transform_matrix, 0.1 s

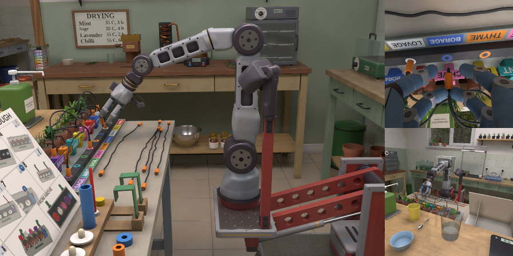R 803 -14 900, 61 -2 -79, 6 100 3, 29, tips 18 -23 147, 18 23 147, -18 9 144, -18 -9 144. Base. Camera 437 1382 1295, 3 -95 -30, -100 -2 -2
matrix: -0.791 0.059 0.609 0.803 0.062 0.998 -0.016 -0.014 -0.609 0.025 -0.793 0.900; gripper: 0.029; thumb: 0.018 -0.023 0.147; index: 0.018 0.023 0.147; middle: -0.018 0.009 0.144; ring: -0.018 -0.009 0.144
base: 0.000 0.000 0.000

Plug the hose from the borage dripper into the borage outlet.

matrix: -0.762 0.038 0.646 0.811 0.032 0.999 -0.021 -0.016 -0.647 0.005 -0.763 0.891; middle: -0.018 -0.005 0.137; ring: -0.018 0.005 0.137
